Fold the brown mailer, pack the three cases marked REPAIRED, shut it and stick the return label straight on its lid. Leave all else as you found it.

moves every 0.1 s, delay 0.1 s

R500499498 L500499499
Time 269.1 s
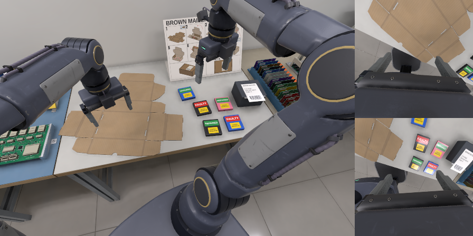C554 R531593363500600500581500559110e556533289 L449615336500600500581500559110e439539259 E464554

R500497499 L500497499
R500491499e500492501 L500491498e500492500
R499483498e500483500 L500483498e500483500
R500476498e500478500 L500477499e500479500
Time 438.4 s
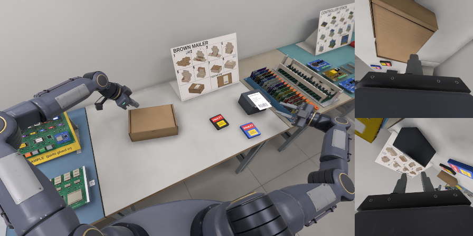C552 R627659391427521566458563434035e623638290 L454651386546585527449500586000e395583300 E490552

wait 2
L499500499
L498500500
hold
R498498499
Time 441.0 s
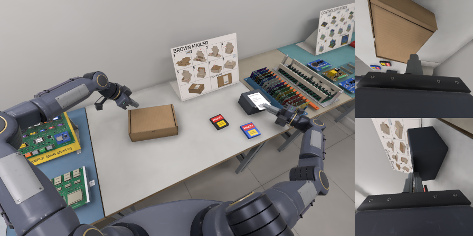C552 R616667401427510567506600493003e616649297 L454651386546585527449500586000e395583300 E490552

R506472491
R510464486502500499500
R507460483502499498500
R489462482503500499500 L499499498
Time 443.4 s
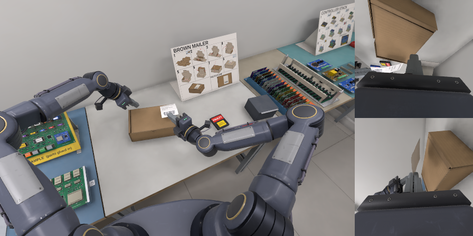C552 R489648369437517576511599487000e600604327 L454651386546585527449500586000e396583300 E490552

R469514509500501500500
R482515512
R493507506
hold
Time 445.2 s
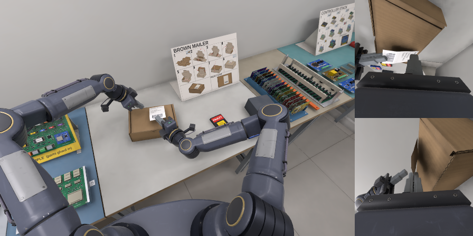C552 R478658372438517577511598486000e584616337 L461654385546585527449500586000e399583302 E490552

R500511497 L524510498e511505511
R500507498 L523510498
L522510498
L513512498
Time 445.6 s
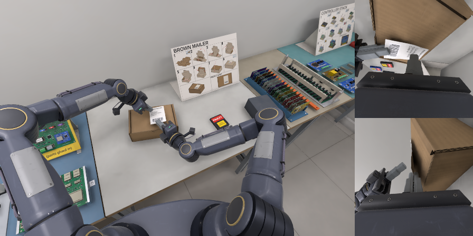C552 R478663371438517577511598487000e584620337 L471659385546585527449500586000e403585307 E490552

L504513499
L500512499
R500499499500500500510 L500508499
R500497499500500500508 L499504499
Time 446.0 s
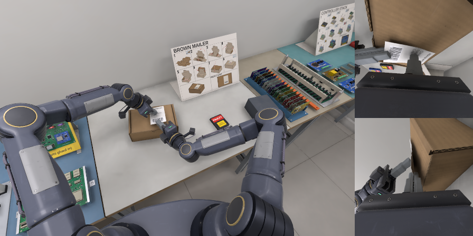C552 R478663371438518577511598486000e584620337 L475664385546585527449500586000e405587309 E490552

R500496499
R500496499 L499504499
hold
hold
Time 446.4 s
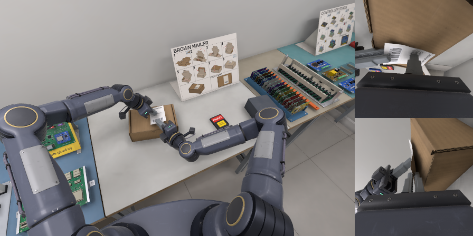C552 R478662371438518577511598486007e584619337 L475665385546585527449500586000e405587309 E490552

R502499497
R507497491
R512494485
R515493480
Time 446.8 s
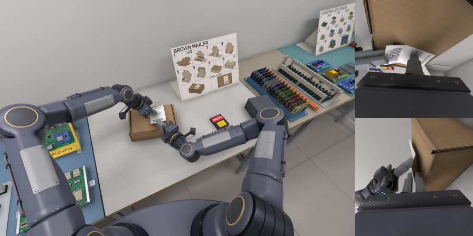C552 R479662369438518577511598486007e585619337 L475665385546585527449500586000e405587309 E490552

R518492478 L500501499
R523488481 L500495499
R528483484 L500490498500502501540
R530480484 L501489495500510502540
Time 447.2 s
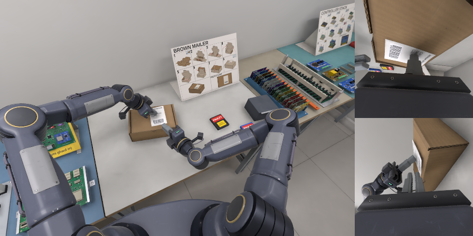C552 R487658361438518577511598486007e593616332 L475664385546585527449500586000e405587309 E490552

R529481485 L501492491499518504540e500511504
R517489491 L502495489498522504540
L501497489498522504540
L501504493499513502540
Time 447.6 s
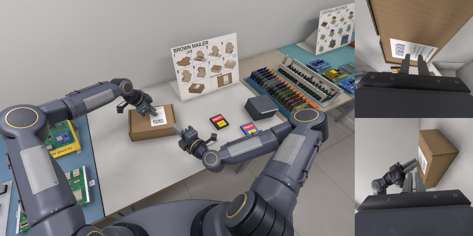C552 R498651356438518577511598486007e603607325 L475661382546587515470500595026e405589310 E490552

L501511497500504501532
L500512498
L500509498500500500500
L499505499
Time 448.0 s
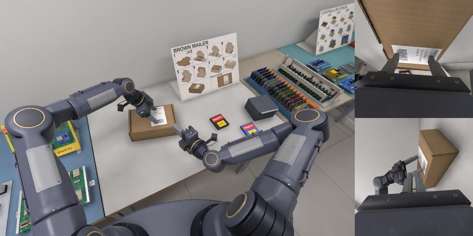C552 R498651356438518577511598486007e603607324 L476664380546589509482500598072e407592312 E490552

hold
hold
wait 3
R499499500
hold
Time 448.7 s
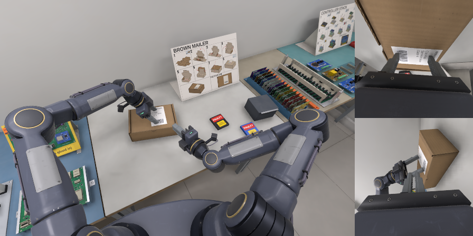C552 R498651356438518577511598486007e603607325 L475665381546588510482499598072e406592312 E490552

hold
hold
R517490500500500500540 L492487497499499500500
R535480500500500500540 L481471494499497500538e488485488
R541476499500500500540 L467462489499495500500e478481478
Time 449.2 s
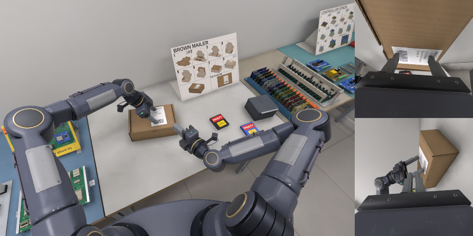C552 R501649356438518577511598486007e606604321 L474663380546588509481499598072e406591311 E490552

R537478500501500500540 L453464485499494500500
R522486500501500500540 L446466485500493500500
R508495500500500500527 L445466485500492500500
L453471486500493500500e481484469
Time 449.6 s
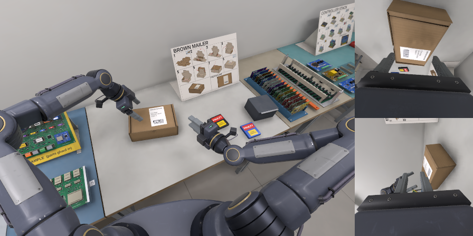C552 R516641357438517577511598487038e617589303 L456648375545588513472499596102e395581298 E490552

L461475489500495500500e485490474
R500499499 L477486493499497500500
L492495497
L500499499500500500500
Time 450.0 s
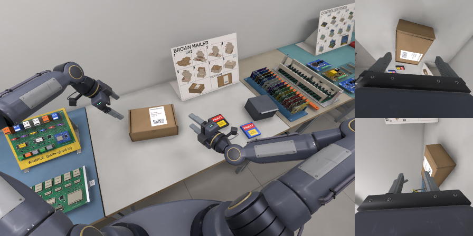C552 R516641357438518577511598486050e618589303 L439637370544588516465500594110e389575287 E490552

L501500499
hold
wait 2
R500500498
hold
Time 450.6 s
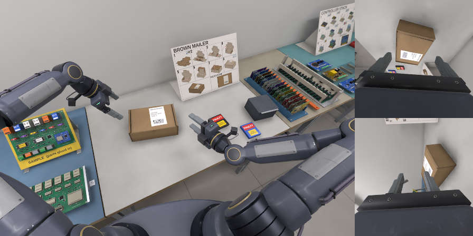C552 R516641357438518577511598486050e617589303 L439637370544588516465500594110e389575287 E490552

hold
hold
R500499499
hold
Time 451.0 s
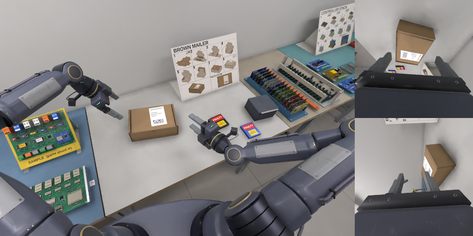C552 R516641357438518577511598486050e618589303 L439637370544588516465500594110e389575287 E490552

hold
hold
hold
hold
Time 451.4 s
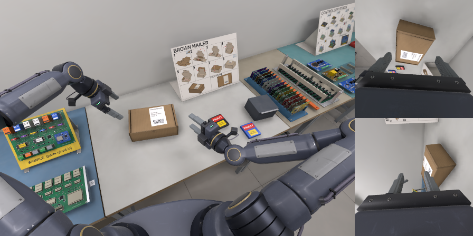C552 R516641357438518577511598486050e618589303 L439637370544588516465500594110e389575287 E490552

done
